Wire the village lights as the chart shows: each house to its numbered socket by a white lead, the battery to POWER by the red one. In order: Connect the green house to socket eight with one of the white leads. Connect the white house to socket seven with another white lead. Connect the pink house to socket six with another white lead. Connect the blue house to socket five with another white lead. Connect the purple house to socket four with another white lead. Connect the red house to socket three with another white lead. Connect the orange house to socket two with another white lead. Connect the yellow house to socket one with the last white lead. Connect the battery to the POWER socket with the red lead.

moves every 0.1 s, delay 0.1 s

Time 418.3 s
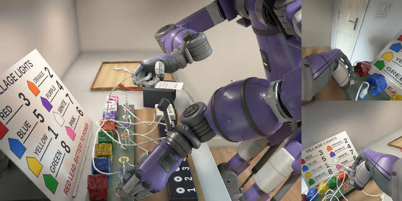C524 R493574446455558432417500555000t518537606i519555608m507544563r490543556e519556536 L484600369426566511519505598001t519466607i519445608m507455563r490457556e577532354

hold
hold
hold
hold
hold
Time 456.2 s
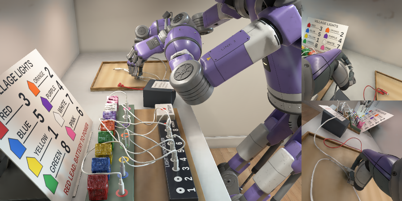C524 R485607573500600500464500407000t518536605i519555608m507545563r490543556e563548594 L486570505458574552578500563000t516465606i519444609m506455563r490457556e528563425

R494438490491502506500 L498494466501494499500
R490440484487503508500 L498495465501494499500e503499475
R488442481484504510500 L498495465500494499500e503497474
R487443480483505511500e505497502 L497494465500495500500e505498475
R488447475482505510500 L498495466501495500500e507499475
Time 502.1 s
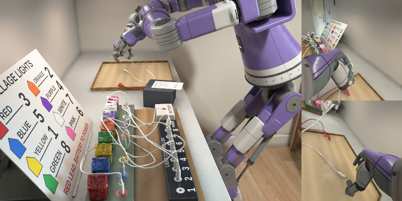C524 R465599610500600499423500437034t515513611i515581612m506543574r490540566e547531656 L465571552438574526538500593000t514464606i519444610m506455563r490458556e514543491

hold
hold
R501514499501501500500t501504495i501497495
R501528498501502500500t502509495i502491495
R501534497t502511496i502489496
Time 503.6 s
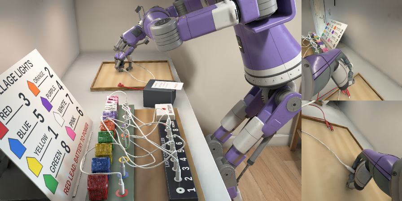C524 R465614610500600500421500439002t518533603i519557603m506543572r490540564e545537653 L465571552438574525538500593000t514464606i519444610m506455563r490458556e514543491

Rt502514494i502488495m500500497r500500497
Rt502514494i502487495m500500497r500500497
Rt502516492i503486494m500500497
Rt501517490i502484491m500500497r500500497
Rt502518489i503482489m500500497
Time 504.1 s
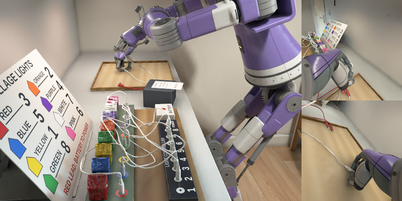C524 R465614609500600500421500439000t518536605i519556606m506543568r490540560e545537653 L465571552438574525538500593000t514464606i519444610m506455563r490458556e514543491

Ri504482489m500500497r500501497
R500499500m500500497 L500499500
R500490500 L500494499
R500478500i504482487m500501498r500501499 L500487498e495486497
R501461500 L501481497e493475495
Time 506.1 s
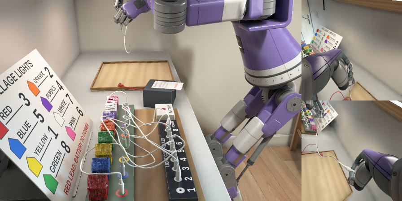C524 R466540617500600500421500439000t519536606i519556607m506545563r490543556e549515658 L471540537444570545558494581000t514464606i519444610m506455563r490458556e515524465

hold
hold
hold
hold
Rt501516490i505481485
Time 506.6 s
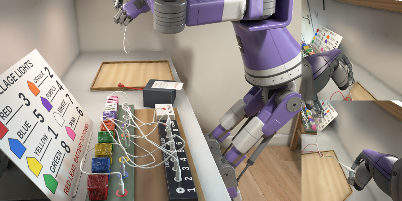C524 R466540617500600500421500439000t519536606i519556607m506545563r490543556e549515658 L471540537444570544558494581000t514464606i519444610m506455563r490458556e515524465

B500502500
B500505500
R500499499 B500509500
B500513500
B500516500
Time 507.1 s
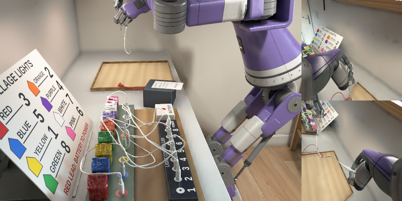C524 R467540615500600500421500439000t519536606i519556607m506545563r490543556e549515656 L471540535444570544558494581000t514464606i519444610m506455563r490458556e515524463

B500520500
B500523500
B500526500
B500528500
B500531500
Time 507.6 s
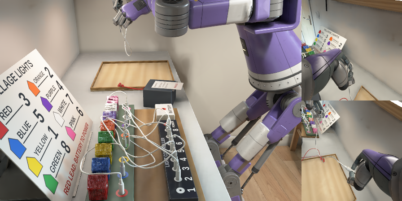C524 R467540603500600500421500439000t519536606i519556607m506545563r490543556e550515646 L471540523444570544558494581000t514464606i519444610m506455563r490458556e516524453

B500534500
R500500499 B500536500
B500537500
Rt500516491i505481484 B500539500
B500539500
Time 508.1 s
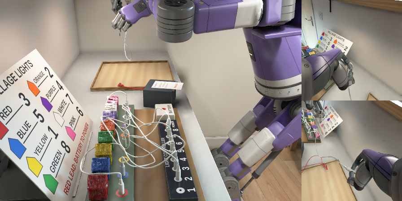C524 R468540585500600500421500439000t518536606i519556607m506545563r490543556e551515628 L472540505444570544558494581000t514464606i519444610m506455563r490458556e517524435

B500540500
B500541500
B500541500
B500540500
B500539500
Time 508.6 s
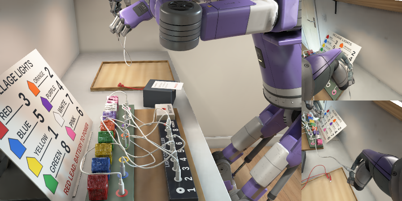C524 R469540562500600500421500439000t518536606i519556607m506545563r490543556e552515603 L473540482444570544558494581000t514464606i519444610m506455563r490458556e518524410

B500539500
B500538500
B500536500
B500534500
B500532500
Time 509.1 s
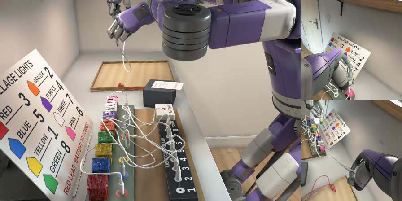C524 R470540544500600500421500439000t518536606i519556607m506545563r490543556e553515587 L474540464444570544558494581000t514464606i519444610m506455563r490458556e519524394

B500529500
B500527500
B500524500
B500521500
Rt500516492i505481483 B500517500
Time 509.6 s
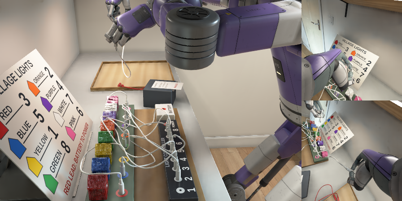C524 R471540530500600500421500439000t518536606i519556607m506545563r490543556e554515572 L475540450444570544558494581000t514464606i519444610m506455563r490458556e519524379

B500513500
B500509500
B500506500
hold
hold
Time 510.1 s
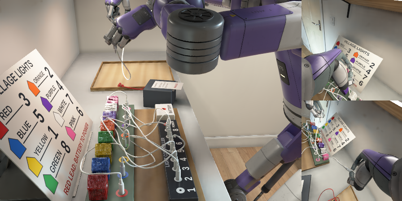C524 R471540525500600500421500439000t518536606i519555607m506545563r490543556e554515566 L475540445445570545558494581000t514464606i519444610m506455563r490458556e520524373

hold
R502502494491495502500 L502508490503501504500
R505503485482489504500 L504517477507501507500
R507506478474487505500 L505527467510500509500
R506507474471488505500 L505530466511497509500e529526458
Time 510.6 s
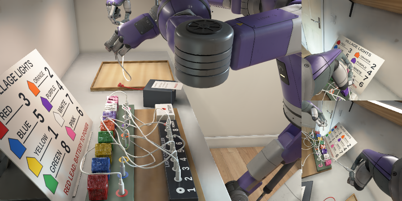C524 R472541520497599484427487432000t518536606i519555607m506545563r490543556e556517567 L476544439441564549559493580000t514464606i519444610m506455563r490458556e523528366

R506512472467492502500 L504535465510493507500e529527465
R505515470466497498500 L503535466508489505500e528535477
R506517468467504494500 L505534467506485502500e527544489
R506518466468509491500 L507533466504482500500e526548498
R508518465472515486500 L509531467501479497500e522547507
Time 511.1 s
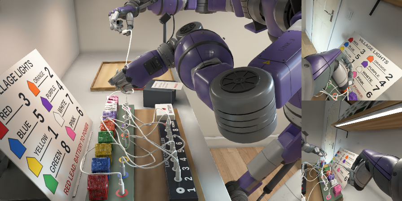C524 R475546503500575434430452447000t518536606i519555607m506545563r490543556e561524569 L478561422427550546545486588000t514464606i519444610m506455563r490458556e537545351

R507517466477518483500 L508529469498478495500e518543514
R506511473485517485500t500515492i505481482 L506522477497481494500e511531516
R505509481492513488500 L502514489498487496500e513537525
R503506486496511490500 L500509493498490497500e529558543
R503506486496510490500 L501512489497490495500e537563552
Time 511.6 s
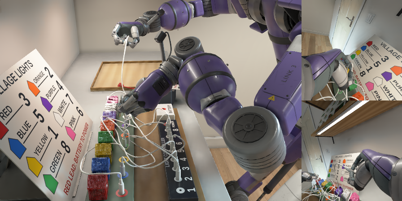C524 R478553487494553415409463484000t518536606i519555607m506545563r490543556e566527570 L480573409421557521515485598000t514464606i519444610m506455563r490458556e550572363

R503504487497509491500 L503513486496490494500e530543544
R503504489499507493500 L501509490497492496500e516522530
R501501492500506495500 L500505494498494498500e508512520
R501501492499504495500 L500505496498496498500e506509516
R502501493499504495500 L501505497498496498500e505508516
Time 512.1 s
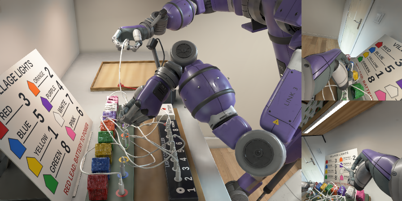C524 R479554482489551415404473496000t518536606i519555607m506545563r490543556e565523570 L481577404423563509502489599000t514464606i519444610m506455563r490458556e559584376

R502503494500504495500 L500504497498496498500e504506515
R501503495501505495500 L500504496498496497500e504505514
R501503495501505495500 L500504496498496497500e503504513
R501503495501505495500 L500504496498496498500e503504512
R501503495501504495500 L501504496499496498500e503504512
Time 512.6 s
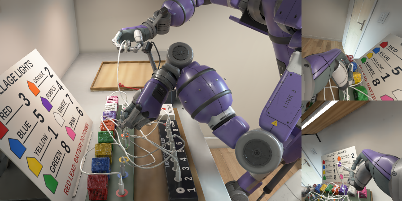C524 R480555479487552415402482504000t518536606i519555607m506545563r490543556e561513569 L482580401426567501495492600000t514464606i519444610m506455563r490458556e561587384

R501503491501506492500e488480492 L501509496499496497500e505504510
R503504484502511487500e480473487 L501520496498496497500e508505505
R503506484503512486500e480474486 L500522496498497498500
R503505490503508491500e486484489 L500514497499498499500
Re495494496
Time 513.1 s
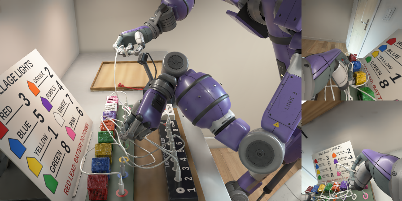C524 R481557474484557419402499519000t518536606i519555607m506545563r490543556e553502564 L482587399429570495488495599000t514464606i519444610m506455563r490458556e564590387

R500501501500500499500
hold
R500500500t500515493i505481481
hold
hold
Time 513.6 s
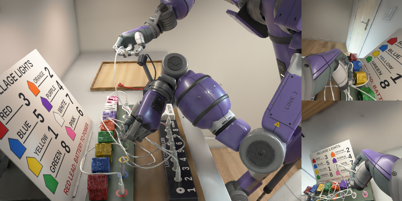C524 R481557474484557420402500519000t518536606i519555607m506545563r490543556e552501563 L482587399429570495488495599000t514464606i519444610m506455563r490458556e564589387

hold
L498503498501500503500
L496506496501500505500
L496510496500500505500
L498511498
L500512500
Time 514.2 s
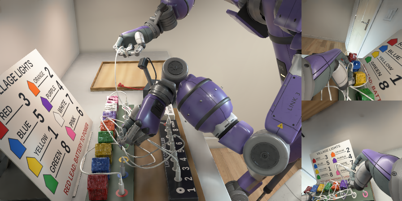C524 R481557474484557420402500519000t518536606i519555607m506545563r490543556e552501563 L480589398425567495488494599000t514464606i519444610m506455563r490458556e567590386

L500512500
L501511501
L502509501
L503506503
L504503503
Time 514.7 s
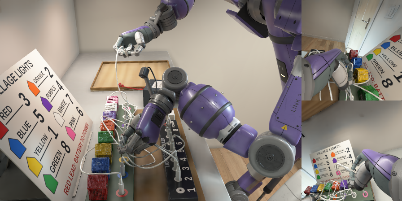C524 R481557474484557420402500519000t518536606i519555607m506545563r490543556e552501563 L481595398425566495488494599000t514464606i519444610m506455563r490458556e570591386

L503501503
hold
hold
hold
hold
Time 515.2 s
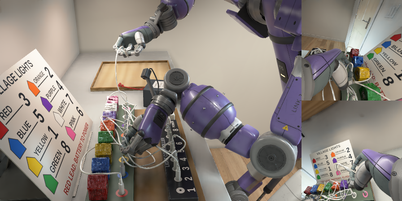C524 R481557474484557420402500519000t518536606i519555607m506545563r490543556e552501563 L482596399425566495488494599000t514464606i519444610m506455563r490458556e571592387

L500502500
L500504500
Rt500515494 L500506500
L500506500
hold
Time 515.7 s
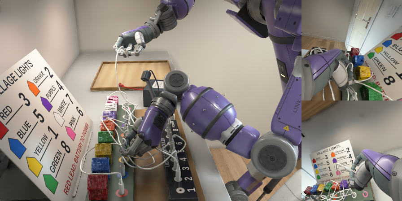C524 R481557474484557420402500519000t518535606i519555607m506545563r490543556e552501563 L482597399425566495488494599000t514464606i519444610m506455563r490458556e571592387

hold
hold
L500505500
L500507500
L500509500e501501496
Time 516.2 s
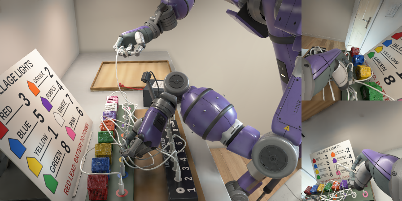C524 R481557474484557420402500519000t518535606i519555607m506545563r490543556e552501563 L482598399425566495488494599000t514464606i519444610m506455563r490458556e572592387

L500508500
L500508500
L500508500
hold
R499500499 L501507499
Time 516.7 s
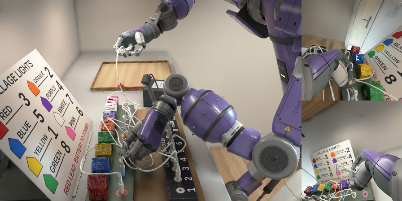C524 R481557474484557420402500519000t518535606i519555607m506545563r490543556e552501563 L482599399425565495488494599000t515464605i519444610m506455563r490458556e572592386

hold
hold
L500507500
hold
hold
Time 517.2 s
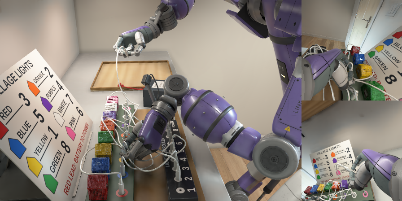C524 R481557474484557420402500519000t518535606i519555607m506545563r490543556e552501563 L482600399425566495488494599000t515464605i519444610m506455563r490458556e572592386

hold
hold
L501502500i505522483m500500499r500499500
L500500500500500500500t505484491i504517487m500500501r500500502
Re502505503 L500499500t504495498i501504494m500501506r500501505
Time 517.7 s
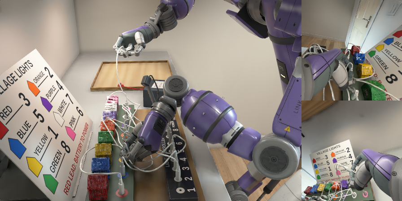C524 R481557474484557420402500519000t518535606i519555607m506545563r490543556e552501563 L482600399425566495488494599000t514464605i519444610m506455563r490457556e572592386

L502498501t503507502i499492498m500501509r500503507
R500501497 L509492501t503509502i499489498m500501506r500501506
R500501493e496505500 L517483501t502511502i499489499r500501506
R500501490 L524468501t501507500i499494500m500500502
R500502489 L524455505502502501500t500502499i500499500m500500504
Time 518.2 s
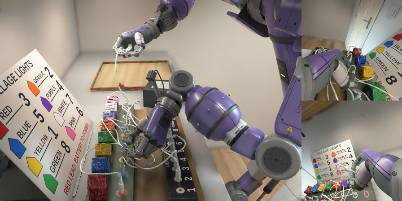C524 R481558471484557420402500519000t518535606i519555607m506545563r490543556e551503563 L488593399425566495488494599014t518474607i517432607m506457571r490460565e574592385

R500502488 L513453516508509505500
R500503487e489506494 L498461527514516508500m500500502
R500503485e489509495 L484467536517520509500t500499500
R500503484e487511493 L477471540518521508500
R499502483e487510493 L476467542517522505500
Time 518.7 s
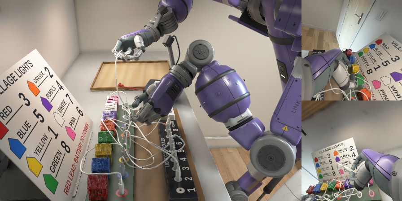C524 R481559465484557420402500519000t518535606i519555607m506545563r490543556e546505560 L487575413421556525512474596013t518473606i518433607m506457574r490460566e571592388

R499502484e487510493 L481462541516522502500e467488510
R500504484e488510492 L489457539514521498500e452479498
R500502485e489508493 L497455536512519496500e446469490
R500502489 L505464527508514494500e454470488
R500502494 L510473521504511495500e454456459
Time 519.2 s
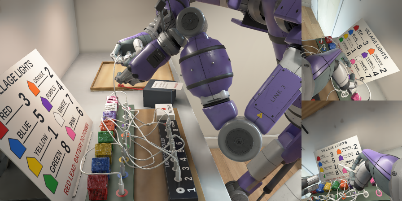C524 R481560457484557420402500519000t518535606i519555607m506545563r490543556e540510556 L481554434437545563542452577013t518473606i518433607m506457574r490460566e552584391

R500500496 L513482514502507494500e459447445
R500501495 L512487508502505493500e469454460
R500501495 L509490511502504494500e479466481
R500502495e496508497 L497501522501504496500e484477495
R500501494e496509497 L487511527e490489506
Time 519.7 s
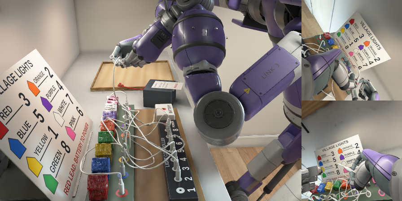C524 R481561454484557420402500519000t518535606i519555607m506545563r490543556e537511555 L487546442448547571546445570013t518473606i518433607m506457574r490460566e534563375

L489511519
R500500498
L500500500
hold
hold
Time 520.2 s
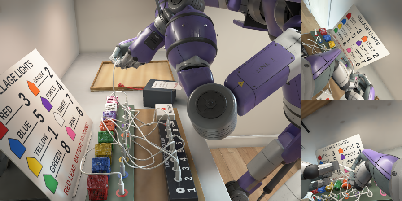C524 R481561453484557420402500519000t518535606i519555607m506545563r490543556e536513554 L484549448449548572546444569013t518473606i518433607m506457574r490460566e532561377

hold
hold
L493513505505501496500
L487524510509503493500
L488524511507502494500
L494514509503501498500
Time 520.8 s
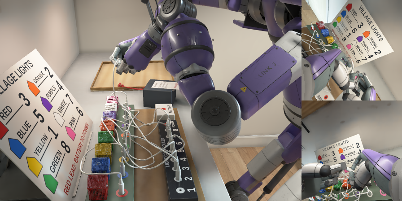C524 R481561453484557420402500519000t518535606i519555607m506545563r490543556e536513554 L480556451454545576544436564013t518473606i518433607m506457574r490460566e534564377

R500499500
L500503502
hold
hold
Lt500498500i500502500
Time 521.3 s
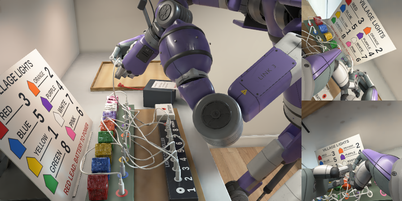C524 R481561453484557420402500519000t518535606i519555607m506545563r490543556e536513554 L480558453455545577543435563013t518473606i518433607m506457574r490460566e535566378

Lt500496500i500505500
Lt500496500
Lt500497500i501505500
Lt500498500i501505500
Lt500498500
Lt500498500i500505500
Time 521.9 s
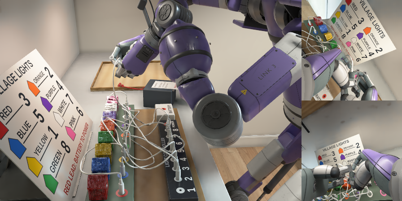C524 R481561453484557420402500519000t518535606i519555607m506545563r490543556e536513554 L480558453455545577543435563005t518468606i518440608m506457574r490460566e535566378

Lt500497500i500505500
Lt500502500i500505500
Lt500501500i500501500
Lt501493496i502506496m500500498r500500499
Lt502483492i503513491m500500497r500500497
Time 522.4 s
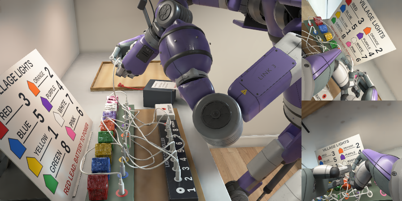C524 R481561453484557420402500519000t518535606i519555607m506545563r490543556e536513554 L480558453455545577543435563002t518467606i519444608m506457574r490460566e535566378

Lt503479488i504518487m500500497
Lt502480488m500500497r500500497
Lt502479487i504519486m500500497r500500497
Lm500500497
Lm500500497r500500497
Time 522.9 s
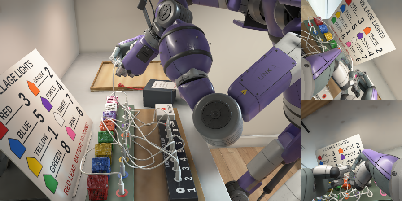C524 R481561453484557420402500519000t518535606i519555607m506545563r490543556e536513554 L480558453455545577543435563000t518466606i519444608m506457569r490460561e535566378

Rt500511496i504485488 Li504520486m500500497r500499497
Rt500504499i501494496
Rt500499500i500501500e501504501 Lm500500497r500499497
Rt500499500 L500500500
Rt500498500i500502500
Rt500497500i500503500 Li504520485m500499498r500499499
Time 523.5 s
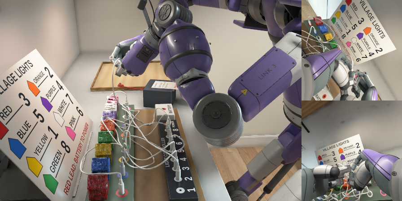C524 R481561453484557420402500519001t518534606i519556607m506545563r490543556e536514554 L480558453455545577543435563000t518465607i519444608m506457565r490459557e535566378

Rt500494501i499508500m500499502r500499502 L500499500
Rt499488500i498513500m500499505r500499505
Rt499486502i498516501m500500506r500499505
Rt497487505i497517505m500500506r500499505
Rt498490504i498512505m500500506r500499505
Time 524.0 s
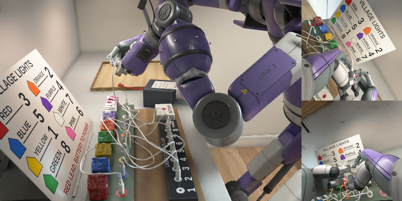C524 R481561453484557420402500519023t517520608i517572607m506545568r490542561e536514554 L480558453455545577543435563000t518465607i519445608m506456563r490458556e535566378

Rm500499505r500499505
hold
hold
hold
hold
Re501504501
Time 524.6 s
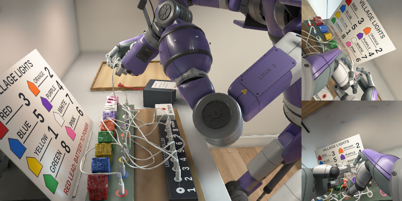C524 R481561453484557420402500519035t515512611i515581612m506544574r490541566e536514554 L480558453455545577543435563000t518465607i519445608m506456563r490458556e535566378

hold
R500498503 L499500497
R502490515 L497499483
R503484531502501500500 L496498467501501500500e511498470
R497490544508502501500 L504499454504503501500e524501454
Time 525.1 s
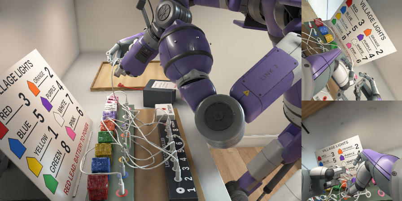C524 R481557459484558420402500520035t515512611i515581612m506544574r490541566e542513559 L478558446455544577544435562000t518465607i519445608m506456563r490458556e537566373

R489503550514503501500 L512501447506505502500e538503446
R483513553518503501500 L516501444504505503500
R481517554520504501500e517500511 L516501443501504505500
R482520554520503499500e514507509 L514504444497503507500
R483521555519503498500 L511507443494502508500
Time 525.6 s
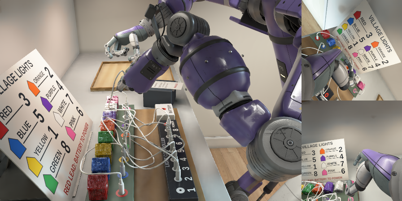C524 R474563484479576439403492524035t515512611i515581612m506544574r490541566e552510564 L485558421458538582551435556000t518465607i519445608m506456563r490458556e555566351

R486520554518502498500 L510509444490502508500
R487519553518501497500 L511510446488502508500e555465462
R489519552517500496500 L513513449487503508500
R492516546514500496500 L515513456487503507500
R494516543512500496500e506511503 L515512462486503506500e538452479
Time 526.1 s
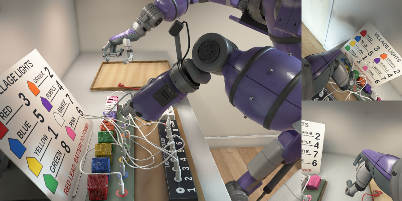C524 R467574514483593467403491523035t515512611i515581612m506544574r490541566e558511567 L492564391455548575563457565000t517465607i519445608m506456563r490458556e588547327

R495514538511499496500 L515509470487504505500e532469489
R496513533509499496500 L515509475488504504500e531500501
R496511531509499497500 L516510475488504504500e534519509
R497515539510499496500e503505501 L526515474483506505500
R497519549512498495500 L537520475479509506500
